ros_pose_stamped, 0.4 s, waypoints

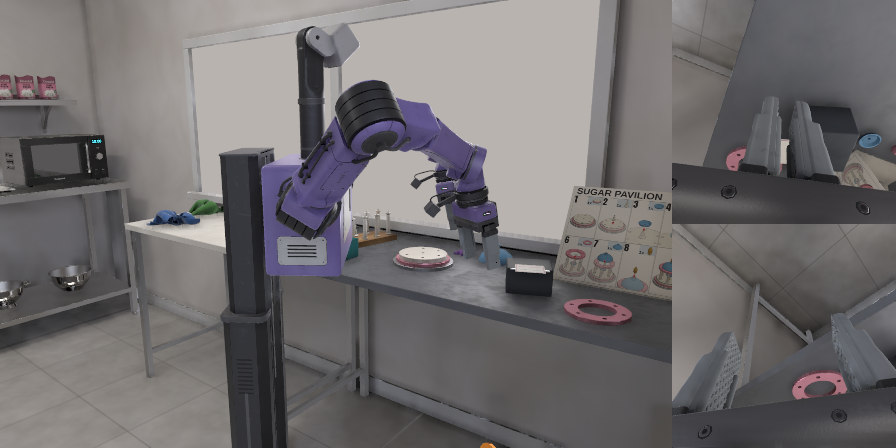R 427 -150 195, 19 9 -98, -41 91 0, 76. L 413 181 195, 19 -7 -98, 33 94 0, 12. Base. Camera 241 -1254 505, -11 97 -21, 99 11 -2
right_pose: {position: {x: 0.4275, y: -0.1503, z: 0.1953}, orientation: {x: -0.209, y: 0.972, z: 0.023, w: 0.102}}
right_gripper: {position: 0.0757}
left_pose: {position: {x: 0.4131, y: 0.1809, z: 0.1949}, orientation: {x: 0.168, y: 0.980, z: -0.018, w: 0.101}}
left_gripper: {position: 0.0121}
base: {forward: 0.0000, left: 0.0000, turn_left: 0.000}

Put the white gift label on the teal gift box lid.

right_pose: {position: {x: 0.4266, y: -0.1500, z: 0.1957}, orientation: {x: -0.209, y: 0.972, z: 0.023, w: 0.102}}
left_pose: {position: {x: 0.4122, y: 0.1812, z: 0.1952}, orientation: {x: 0.168, y: 0.980, z: -0.018, w: 0.102}}
base: {forward: 0.1123, left: 0.0071, turn_left: 0.134}
